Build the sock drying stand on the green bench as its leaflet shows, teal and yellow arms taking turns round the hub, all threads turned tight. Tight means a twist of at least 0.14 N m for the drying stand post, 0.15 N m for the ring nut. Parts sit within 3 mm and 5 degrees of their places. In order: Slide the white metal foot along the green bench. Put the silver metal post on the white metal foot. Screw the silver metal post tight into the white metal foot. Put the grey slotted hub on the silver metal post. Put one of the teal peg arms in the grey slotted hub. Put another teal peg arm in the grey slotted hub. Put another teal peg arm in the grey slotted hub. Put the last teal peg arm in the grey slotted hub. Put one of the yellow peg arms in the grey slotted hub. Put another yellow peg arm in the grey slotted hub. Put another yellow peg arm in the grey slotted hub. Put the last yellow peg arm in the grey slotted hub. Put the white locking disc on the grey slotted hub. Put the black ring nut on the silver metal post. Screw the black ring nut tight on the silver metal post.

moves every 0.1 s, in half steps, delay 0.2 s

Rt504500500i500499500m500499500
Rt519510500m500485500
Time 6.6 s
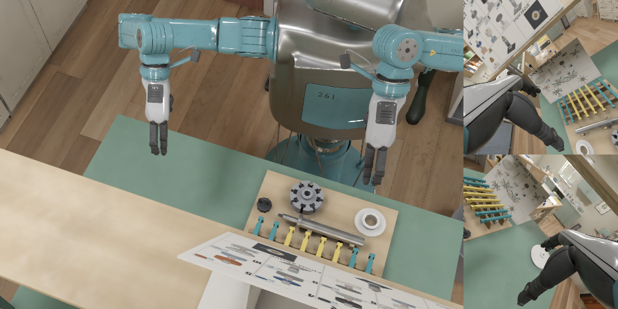C560 R454786432500600500489500401096t515488623i521606624m504606625e432784506 L561748392500600500511500599096t515512623i521394624m504394625e631726430

Rt518519502i501485504m500480501
Rt514527502i502480504m499484502
Rt507526500i502480503m499490503
Rt505520498i501480501m499490502
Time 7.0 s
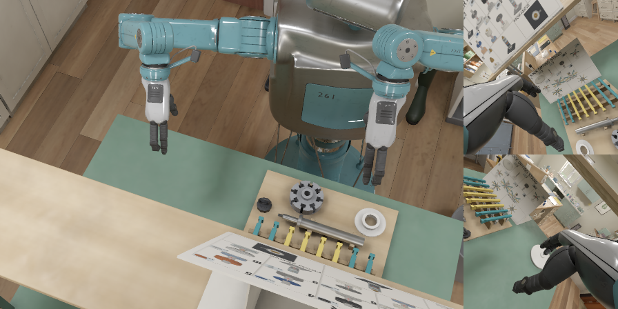C560 R454786432500600500489500401080t531500624i522598626m504591626e432784506 L561748392500600500511500599096t515512623i521394624m504394625e631726430

Rt505511498i499481500m500488502
Rt506505498i499484499m500487500
Rt508502498i499484498m500486499
Rt509501498i499484497m500486498
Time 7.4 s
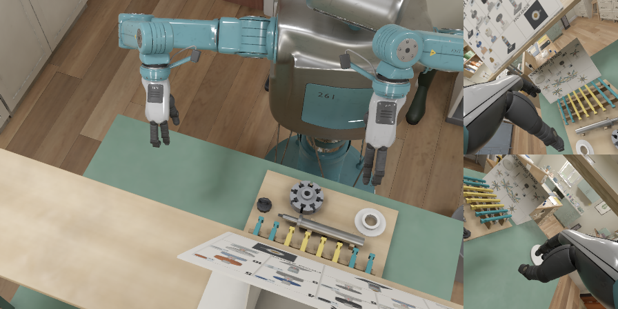C560 R454786432500600500489500401037t538523623i523572629m503578629e432784506 L561748392500600500511500599096t515512623i521394624m504394625e631726430

Rt509500498m501486498
Rt509500497m501487497
Rt509501497m501491498
Rt509501497
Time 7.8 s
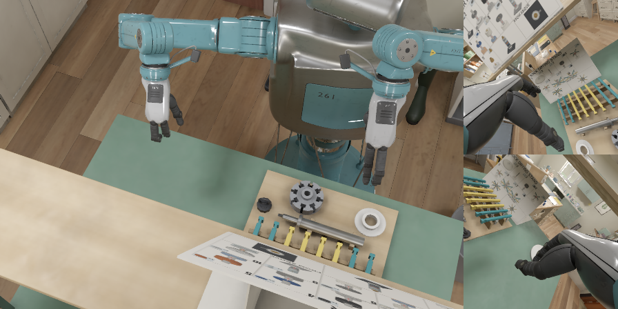C560 R454786432500600500489500401019t549524621i521555626m504561627e432784506 L561748392500600500511500599096t515512623i521394624m504394625e631726430

Rt508501497
R497500497499502498500t508501497
R492502495499504496500t508501496
R486502490498506494500t508501496
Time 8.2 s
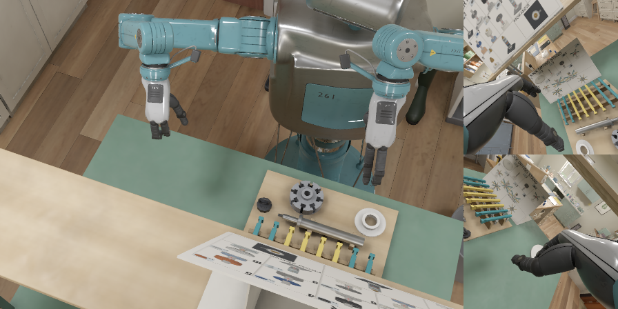C560 R454786432500600500489500401014t559525617i521554625m504555625e432784506 L561748392500600500511500599096t515512623i521394624m504394625e631726430

R482504485495508493500t508501496
R476504481495510491500t507501496e501516497
R470506477494512489500t507501496e500520496
R464510473493514488500t507502495e501518497
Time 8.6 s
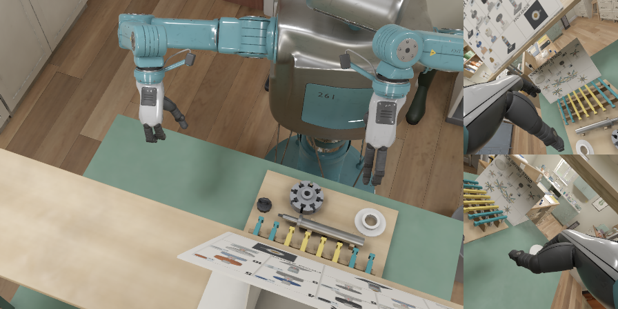C560 R451787430505600498484498401013t569526613i521554625m504555625e432785506 L561748392500600500511500599096t515512623i521394624m504394625e631726430

R461514470493516486500t507502495e502524493
R457518469493518486500t507502495e502526493
R453524464493518486500t507502495e503526490
R451530459493520486500t506502495e503528486
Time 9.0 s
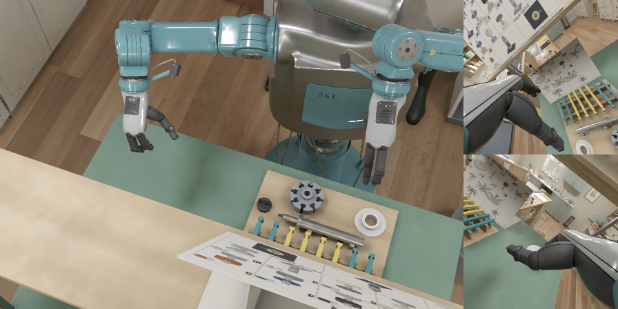C560 R444789423514599492473496404011t578529607i521554625m504555625e433789505 L561748392500600500511500599096t515512623i521394624m504394625e631726430

R450534457493520486500t506502495e504530482
R450542452493520486500t506502495e504528482
R452548450493520486500t506502495e505528479
R455552446495520487500t506502494e506530470
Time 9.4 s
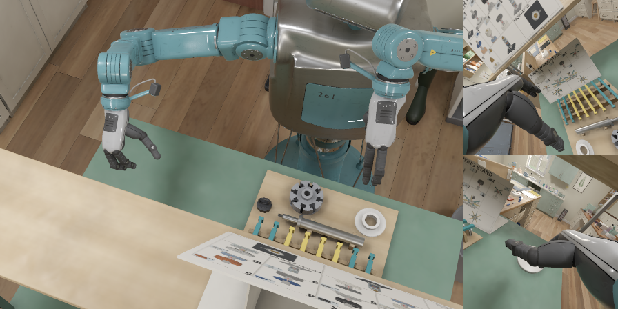C560 R433795414523596484459495409008t586531601i521554625m504555625e433794502 L561748392500600500511500599096t515512623i521394624m504394625e631726430

R458556443497518491500t505503494e508530463
R463560439497516492500t505503494e508528459
R468560437498516494500t505503494e507522457
R474560435499514498500t505503494e509520454
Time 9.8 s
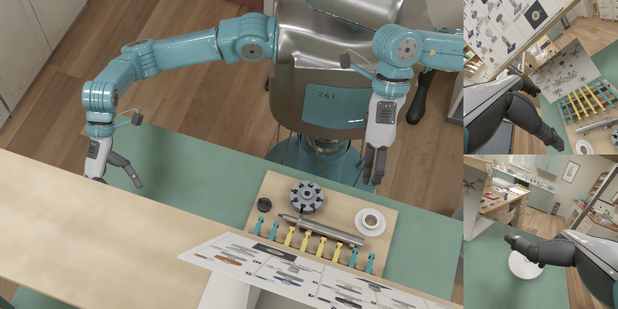C560 R424807403530593478447497415005t593534594i521554625m504555625e434800496 L561748392500600500511500599096t515512623i521394624m504394625e631726430

R480558433501512502500t505503493e510514452
R484554433502510506500t507505489e511510449
R487548435501510508500t508506486e511504449
R489542436502508510500t506506488e512498451
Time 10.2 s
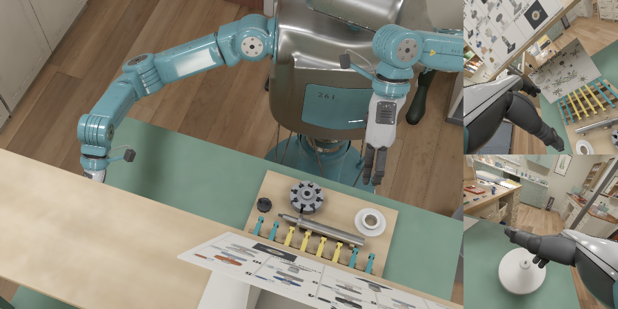C560 R419820389529593476439499421002t599538586i521554625m504555625e436804486 L561748392500600500511500599096t515512623i521394624m504394625e631726430

R490534440501506515500e511492453
R490526444502504516500e511488453
R489516447501504519500e511486455
R486508452501504521500e511482460
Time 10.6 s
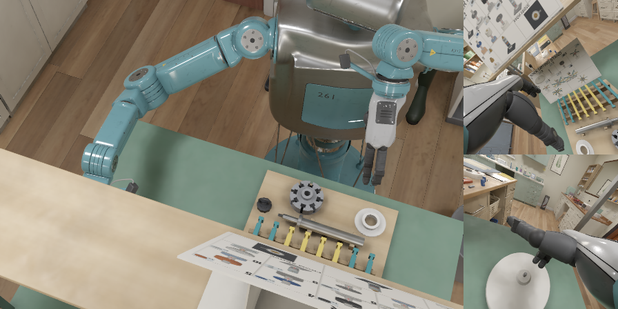C560 R415829374518596478435495424000t606544573i521554625m504555625e439803472 L561748392500600500511500599096t515512623i521394624m504394625e631726430

R486502456501502521500e510478464
R484496461499502522500e510482464
R483488466499502522500e510480471
R483486470499502522500e507478474
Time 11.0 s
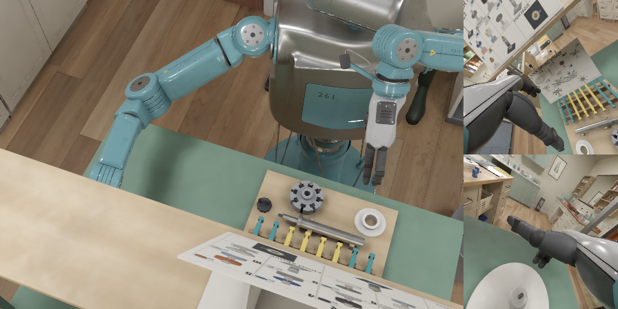C560 R412830365505598479435487425000t606544572i521554625m504555625e441799465 L561748392500600500511500599096t515512623i521394624m504394625e631726430

R482482475499502520500e507478478
R484482480500500517500e506482481
R486482484499500515500e505484485
R487486488500502511500e506488487
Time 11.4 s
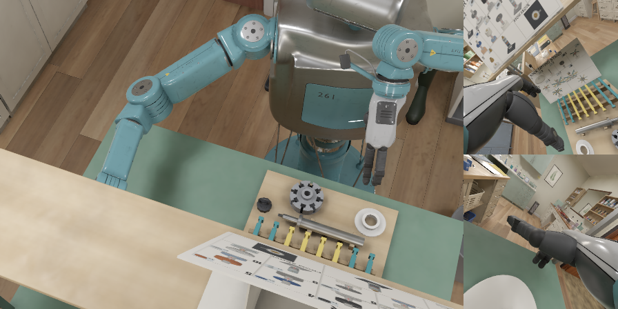C560 R408826359491597479437478426000t606544572i521554625m504555625e442795459 L561748392500600500511500599096t515512623i521394624m504394625e631726430

R492488490499502509500e504490492
R496494495
R499496498
hold
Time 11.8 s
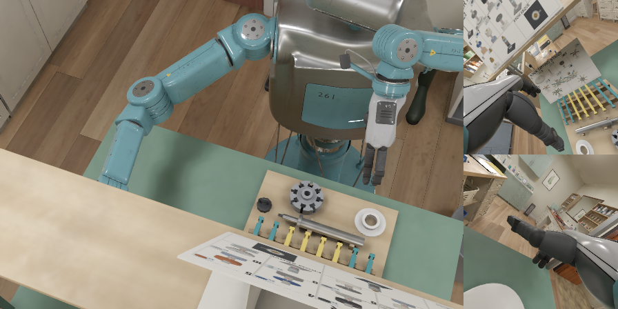C560 R405824357483596479438473426000t606544572i521554625m504555625e444792456 L561748392500600500511500599096t515512623i521394624m504394625e631726430

R500500500
hold
R500502500
R500520500
R500548500
R499570503
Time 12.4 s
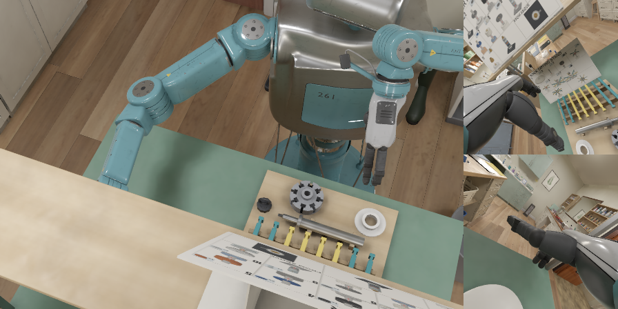C560 R405823357483596479438472426000t606544572i521554625m504555625e444792456 L561748392500600500511500599096t515512623i521394624m504394625e631726430

R499576503500498500500
R498568501
R500556500
R500546500
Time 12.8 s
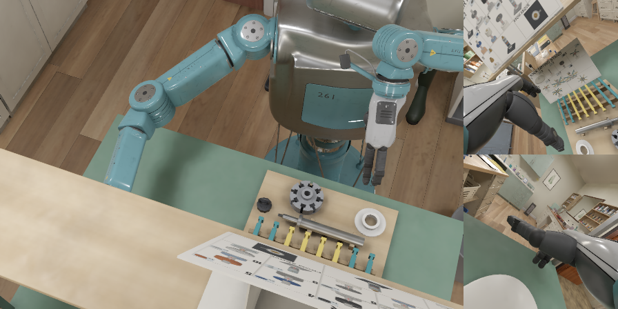C560 R405836357483596479439473426000t606544572i521554625m504555625e444797457 L561748392500600500511500599096t515512623i521394624m504394625e631726430

R501542502
R512528515502500499500
R528510535
R538500550504500499500
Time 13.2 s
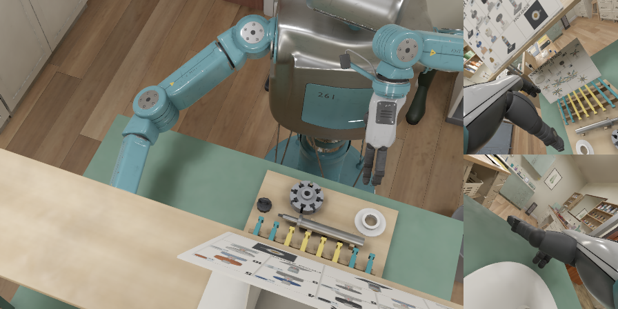C560 R405847357483596479439473426000t606544572i521554625m504555625e446801456 L561748392500600500511500599096t515512623i521394624m504394625e631726430

R543500554505500496500e468486557
R549502559507500495500i498486496m500485494
R551502562507500495500i498485496
R550502560507500495500i498487496m500485494
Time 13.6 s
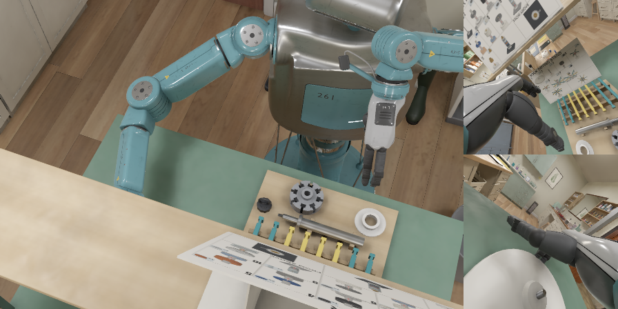C560 R411848365483597480439474425006t606544572i522565628m504565629e440801466 L561749391500600500511500599096t515512623i521394624m504394625e631726430

R549502559504500494500
R549502559504500494500i499491497
R549502559507500495500i499490497m501489495
R549502559507500495500
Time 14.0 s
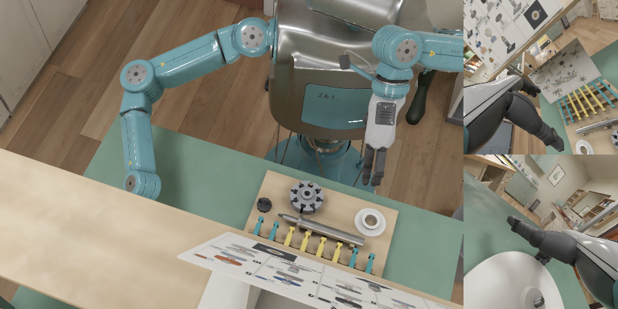C560 R421848377486597482438477425000t606544572i521560627m503559627e436797477 L561748392500600500511500599096t515512623i521394624m504394625e631726430

R549502559507500495500i500489496m501488495
R549502559507500495500i500489496
R552502560507500495500
R552500560506500493500m502489495
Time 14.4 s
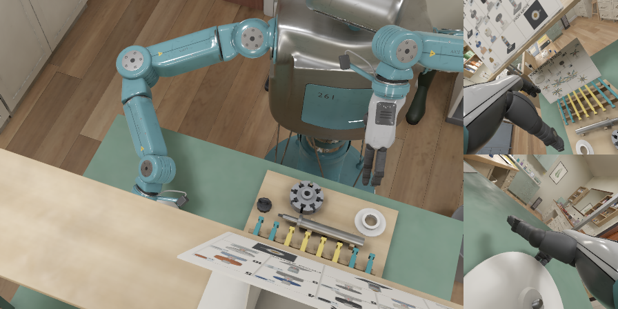C560 R430848388488598485438481424000t606544572i520559627m502559627e433793485 L561748392500600500511500599096t515512623i521394624m504394625e631726430

R549502559506500493500i499490496
R549502559507500495500m502489495
R550500560507500495500i499490496
R550500560507500495500
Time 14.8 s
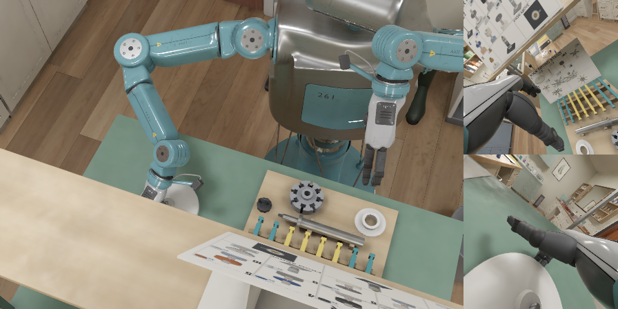C560 R439848399490599488437484424000t606544572i520557626m503556626e432789491 L561748392500600500511500599096t515512623i521394624m504394625e631726430

R549500559507500495500i500490496m501489495
R548500555
R544500550505500496500i500490496m502489495
R526500531505500496500m502490495
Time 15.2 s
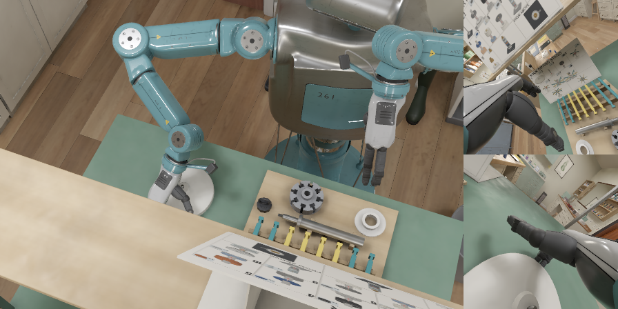C560 R449848411492599491437488423000t606544572i519556625m503555626e432784496 L561748392500600500511500599096t515512623i521394624m504394625e631726430

R507500508m502490494
R492500490m501492495
R485500478i500494497
R486498480m501496498
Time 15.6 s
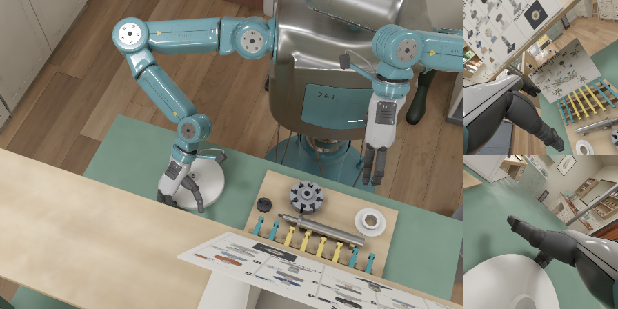C560 R453848416494600493437491423000t606544572i519552624m503551625e432783497 L561748392500600500511500599096t515512623i521394624m504394625e631726430

Ri500498499m501498499
hold
hold
R501474502t492488516i501522505m499521505
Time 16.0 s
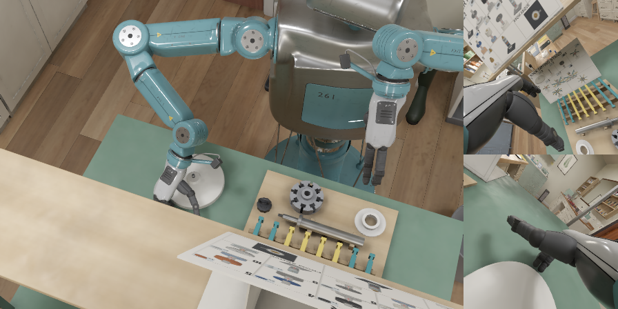C560 R451848413494600494437492423000t606544572i519546621m504544620e432784496 L561748392500600500511500599096t515512623i521394624m504394625e631726430

R501444504t472475536i502527505m499529506
R503426503t445471545m500525504
R503420503t420478537
R501412502t433487519
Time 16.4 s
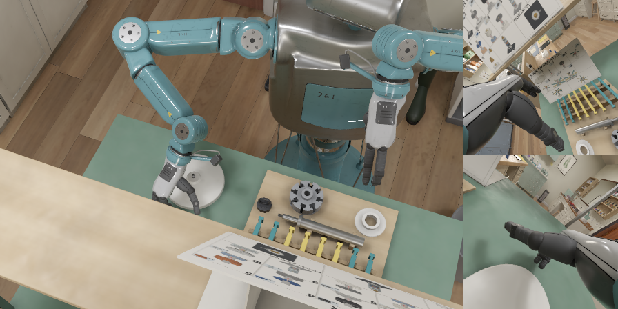C560 R451842414494600493437491423012t598534588i520561625m504559624e432782497 L561748392500600500511500599096t515512623i521394624m504394625e631726430

R500408500t459496506
R500408500
R500412500t496505499
R500428500t499510499
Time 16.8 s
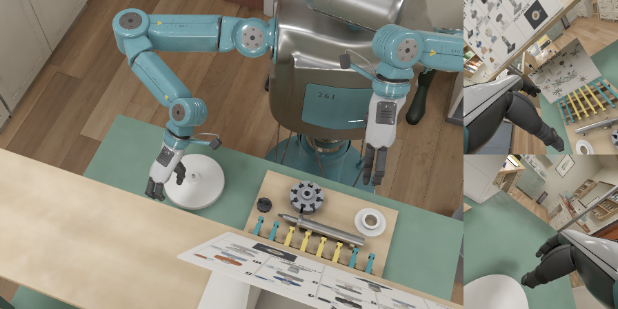C560 R452821414494600493437491423046t517511625i521572626m504571625e432777499 L561748392500600500511500599096t515512623i521394624m504394625e631726430

R500446500t500505500i500497500m500499500
R500472500t501514498i499490498m500495499
R500492500t500503500i500501500m500501500
Rt501509499i500498499m500499500
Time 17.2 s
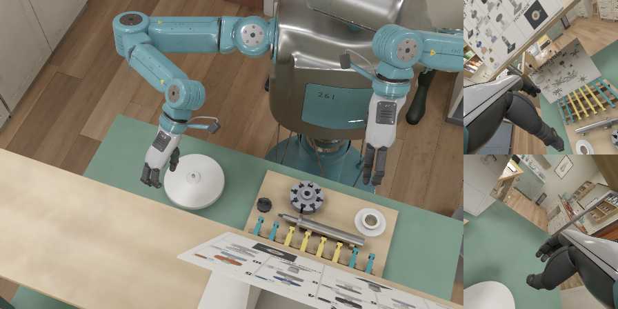C560 R452808414494600493437491423039t515518624i521571626m504571625e432778497 L561748392500600500511500599096t515512623i521394624m504394625e631726430

Rt500498501i500506501m500503501
R500498500
R500494500 L500502500
R500484500e501486502 Le504492499
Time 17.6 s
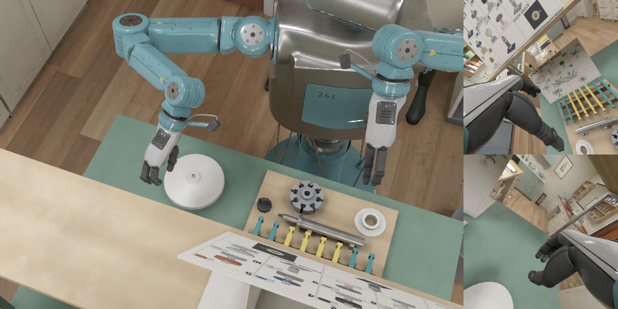C560 R452807414494600494437492423030t515525624i521569625m504570625e432778497 L561748392500600500511500599096t515512623i521394624m504394625e631726430

R500474500e501478504 L499502498e508482499
R500468500498500501500e501474502 Le509478501
R501470502e502478499 Le508478499
R500466500e501480497 Le508478499
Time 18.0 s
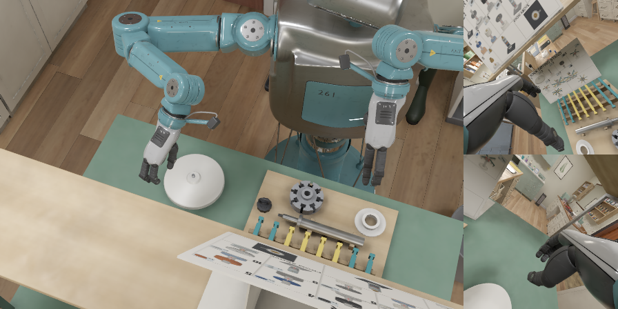C560 R452803414494600493437491423035t515522625i521572626m504572626e432776497 L561748392500600500511500599096t515512623i521394624m504394625e632724430

R500470500e502484495 L500500500e508478499
R499474498e502488495 L501498502e506482500
R499484498 Le504488500
R499494498
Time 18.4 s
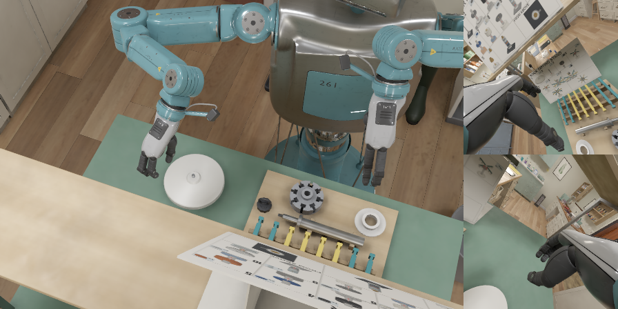C560 R452796414494600493437491423035t515522625i521572626m504572626e432772496 L561749392500600500511500599096t515512623i521394624m504394625e634719430

hold
hold
hold
hold
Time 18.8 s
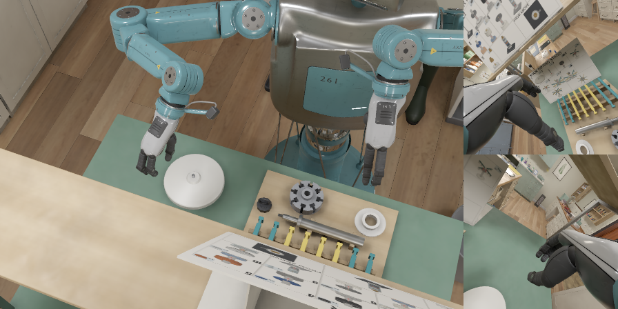C560 R452794414494600493437491423035t515522625i521572626m504572626e432771496 L561749392500600500511500599096t515512623i521394624m504394625e634718430

hold
B498496491
B494488475
B490479458
B488473446
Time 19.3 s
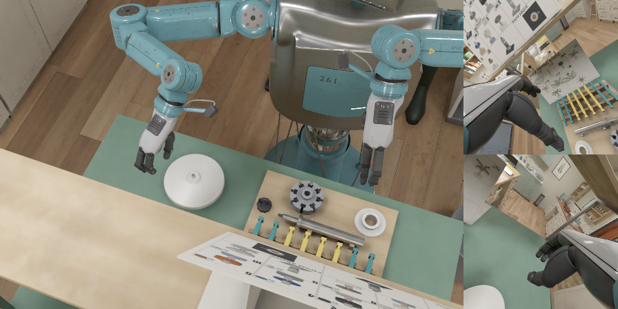C560 R447794419494600493434491425035t515522625i521572626m504572626e430771502 L556749393499600500514500599096t515512623i521394624m504394625e629718429

B486471440
B486472441
B488476449
B491482462
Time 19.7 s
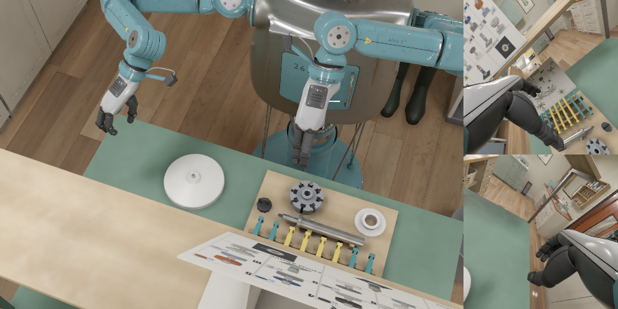C560 R423794446493600494423491436035t515522625i521572626m504572626e421771526 L527748404500600500529500596096t515512623i521394624m504394625e609718428

R503500497502500499500 B495490479
hold
hold
hold
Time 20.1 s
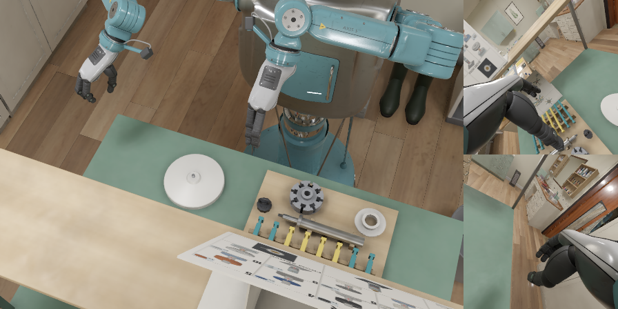C560 R411794466493600495417492444035t515522625i521572626m504572626e416771549 L510748413500600500539500592096t515512623i521394624m504394625e591718429

hold
hold
hold
hold
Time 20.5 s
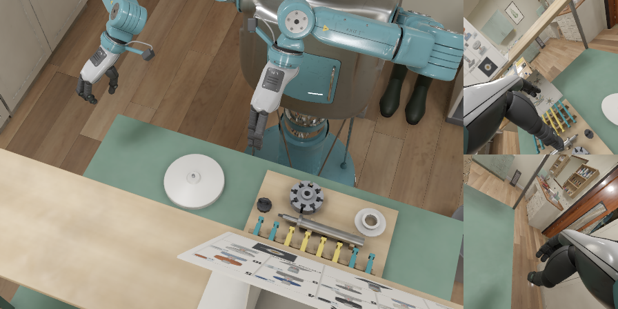C560 R412794464493600495418492444035t515522625i521572626m504572626e416771548 L511748413500600500539500592096t515512623i521394624m504394625e592718429

hold
hold
L514532497495500498500t500495501i500505501m500506500
L527564492490500495500t500489501i500511501m500511500
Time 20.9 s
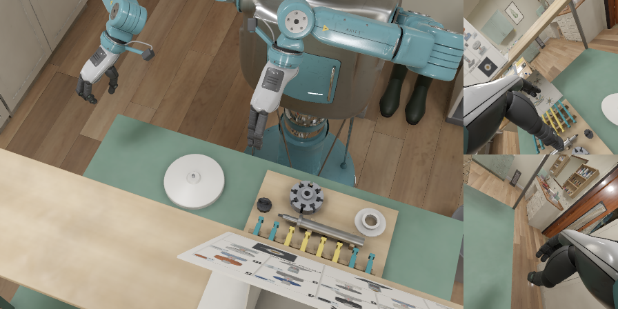C560 R412794464493600495418492444035t515522625i521572626m504572626e416771548 L511748413500600500539500592096t515512623i521394624m504394625e592718429

L536586489487502494500t500489501i500512501m500512500
L539592490485502493500t500487500i500512500m500512500
L539596490485500493500t500488500i500511500m500512500e528522483
L539598490485500493500t500488500i500511500m500512500e522522483
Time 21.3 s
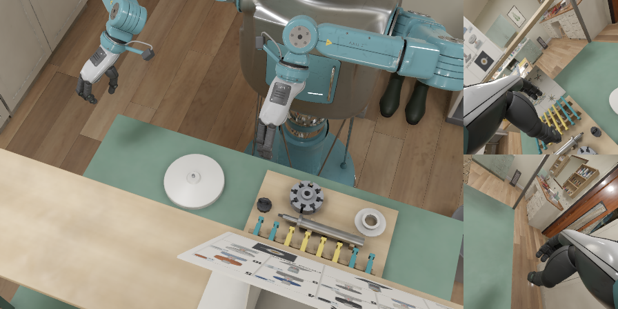C560 R412794464493600495418492444035t515522625i521572626m504572626e416771548 L517762410503600492539506592081t515501624i521406626m504405625e596721425

L539598490485502493500t500487500i500511500m500512500e516526481
L541598489485502493500t500488500i500512500m500512500e510530481
L541598489485500493500t500490500i500510500m500511500
L541598489484500491500t500497500i500503500m500502500
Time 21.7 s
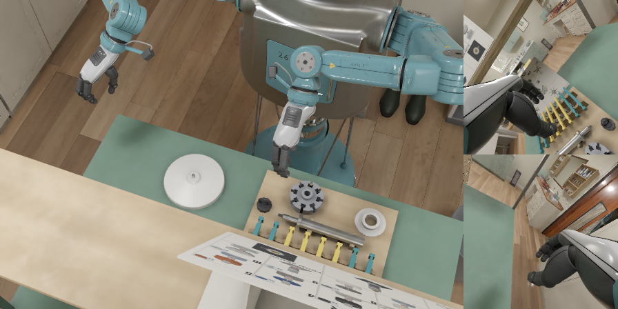C560 R412794465493600495418492444035t515522625i521572626m504572626e416771548 L525783408508598480541515590052t515487624i521420626m504419625e601726421

L539598490484502491500t501485497i500510498m500505499
L539596490485502493500t500499500i500502500m500502500e488544479
L539598490485502493500t500494499i500506499m500504499e480544482
L539596490485500493500t499505501i500497501m500500501
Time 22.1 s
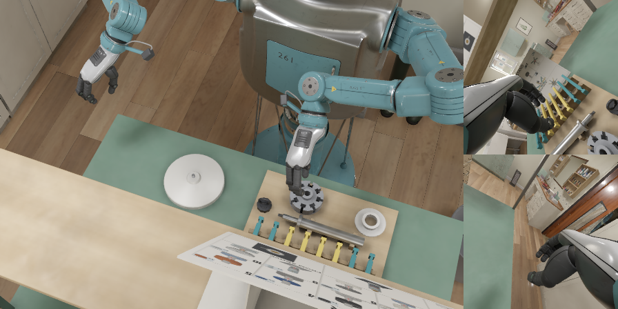C560 R412794465493600495418492444035t515522625i521572626m504572626e416771548 L534804405513594469542523588032t516475624i521430625m504427625e601735416

L536590487487500494500
L531582484490500495500
L523568481492500496500
L515552482
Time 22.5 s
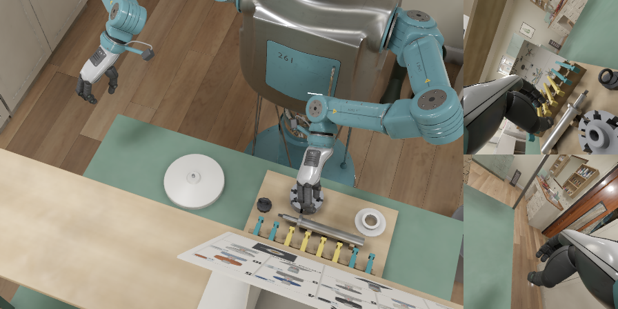C560 R412794464493600495418491444035t515522625i521572626m504572626e416771548 L543826401518589458544531584035t515478624i521428626m504428626e597749411

L506528487
hold
hold
hold
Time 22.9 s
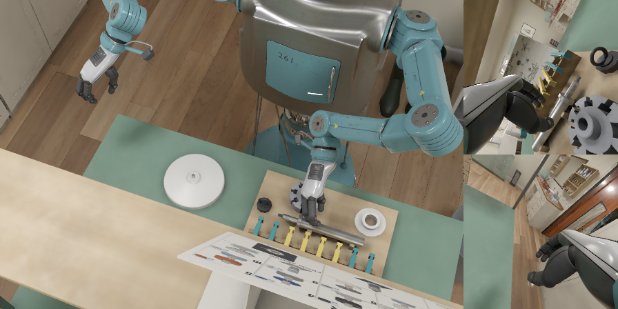C560 R412794464493600495418492444035t515522625i521572626m504572626e416771548 L545833399518588457544532584035t515478624i521428626m504428626e597754410

L502512495e516526496
L506526487e523542494
L509532484e528548494
L507532485500502500500e526546497
L505528485e525542499
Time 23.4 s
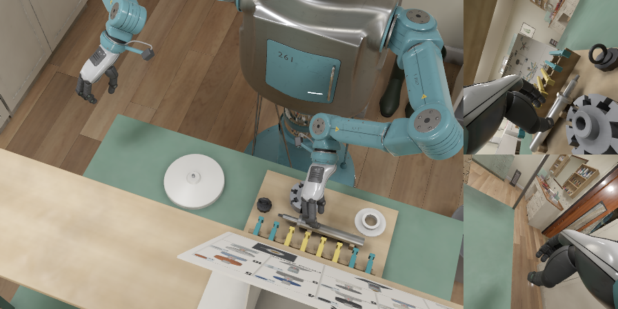C560 R412794465493600495417491444035t515522625i521572626m504572626e416771548 L545836397518588457544532584035t515478624i521428626m504428626e600759409

L507526489e524544502
L504518492
hold
hold
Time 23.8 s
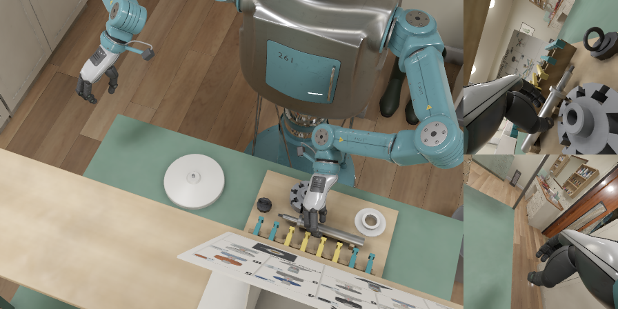C560 R412794465493600495418491444035t515522625i521572626m504572626e416771548 L547842394518588457545532584035t515478624i521428626m504428626e605768409

hold
Lt500497500i500504500m500504499
Lt500492500i500509500m500510499
Lt500496500i500504500m500503500
Lt501492498i500505498m500503499
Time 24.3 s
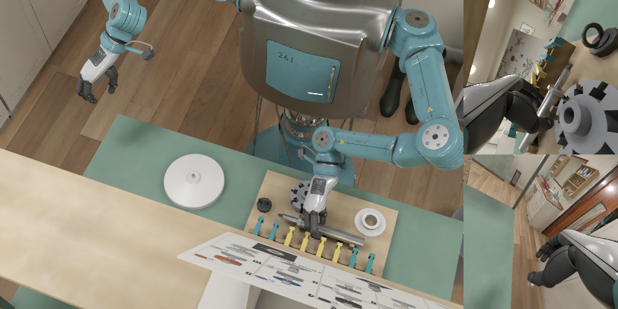C560 R412794465493600495417492444035t515522625i521572626m504572626e416771548 L547843394518588457545532584034t515478624i521429626m504428626e606769409

Lt502483495i500511496m500505498
Lt503473491i499517494m500509497
Lt502474491i499517494m500508497
hold
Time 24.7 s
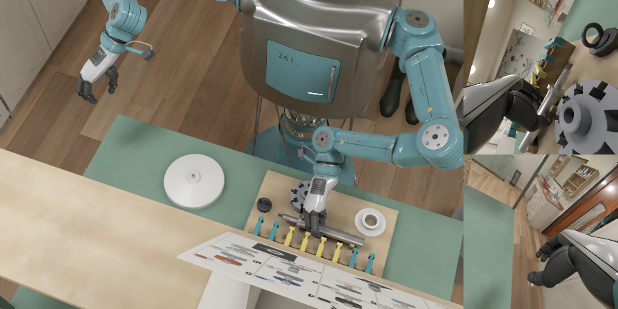C560 R412794465493600495417492444035t515522625i521572626m504572626e416771548 L547843394518588457545532584021t515471623i521435625m504435624e606769409

hold
hold
hold
hold
L500466500
